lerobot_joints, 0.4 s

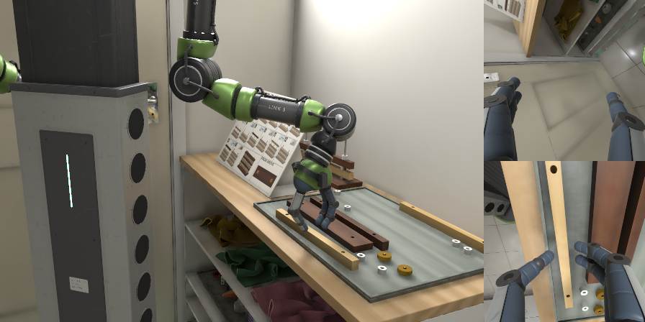R joints 90 -13 96 -24 -108 -46, 44 -470 50, 6 -6 -100, 68 -73 9, 31, tips 0 -24 145, 12 23 147, -12 24 147. L joints -9 -48 111 0 -53 -1, 236 193 66, 76 -13 -64, -63 11 -77, 126, tips 0 75 145, 12 -74 147, -12 -74 147. Torso joints 790. Base. Camera -929 -583 475, 92 27 -28, 29 -96 2
{"right_j1.pos": 90.3, "right_j2.pos": -13.1, "right_j3.pos": 96.0, "right_j4.pos": -24.4, "right_j5.pos": -108.3, "right_j6.pos": -45.7, "right_grip.pos": 24, "right_thumb_x.pos": 0.0, "right_thumb_y.pos": -24.4, "right_thumb_z.pos": 145.1, "right_index_x.pos": 11.5, "right_index_y.pos": 23.3, "right_index_z.pos": 146.9, "right_middle_x.pos": -11.5, "right_middle_y.pos": 23.7, "right_middle_z.pos": 146.5, "left_j1.pos": -9.1, "left_j2.pos": -48.1, "left_j3.pos": 110.8, "left_j4.pos": 0.3, "left_j5.pos": -52.6, "left_j6.pos": -0.9, "left_grip.pos": 100, "left_thumb_x.pos": 0.0, "left_thumb_y.pos": 75.1, "left_thumb_z.pos": 145.5, "left_index_x.pos": 11.5, "left_index_y.pos": -74.0, "left_index_z.pos": 146.6, "left_middle_x.pos": -11.5, "left_middle_y.pos": -74.0, "left_middle_z.pos": 146.6, "t1.pos": 790.3, "forward.pos": 0.0, "left.pos": 0.0, "turn_left.pos": 0.0}

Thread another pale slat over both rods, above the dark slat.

{"right_j1.pos": 90.3, "right_j2.pos": -12.3, "right_j3.pos": 91.8, "right_j4.pos": -24.0, "right_j5.pos": -105.1, "right_j6.pos": -44.2, "right_grip.pos": 16, "right_thumb_x.pos": 0.0, "right_thumb_y.pos": -19.4, "right_thumb_z.pos": 145.1, "right_index_x.pos": 11.5, "right_index_y.pos": 15.7, "right_index_z.pos": 146.4, "right_middle_x.pos": -11.5, "right_middle_y.pos": 17.1, "right_middle_z.pos": 146.5, "left_j1.pos": -9.0, "left_j2.pos": -48.1, "left_j3.pos": 110.8, "left_j4.pos": 0.4, "left_j5.pos": -52.6, "left_j6.pos": -1.1, "left_grip.pos": 100, "left_thumb_x.pos": 0.0, "left_thumb_y.pos": 75.2, "left_thumb_z.pos": 145.4, "left_index_x.pos": 11.5, "left_index_y.pos": -74.1, "left_index_z.pos": 146.5, "left_middle_x.pos": -11.5, "left_middle_y.pos": -74.1, "left_middle_z.pos": 146.5, "t1.pos": 790.3, "forward.pos": 0.0, "left.pos": 0.0, "turn_left.pos": 0.0}
